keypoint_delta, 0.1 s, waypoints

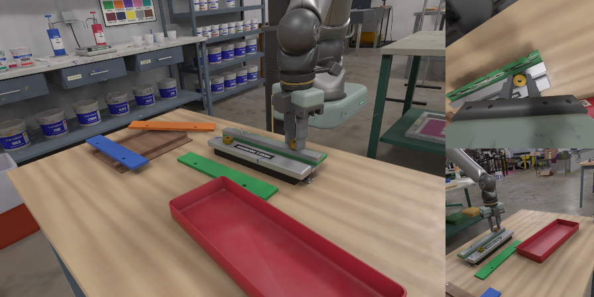R 134 275 564, 0 100 0, 41 0 -91, 26. Base. Camera 341, -4 44 90, 100 9 0

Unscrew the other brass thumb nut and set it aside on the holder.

R499501500501500462502500539 B499500500
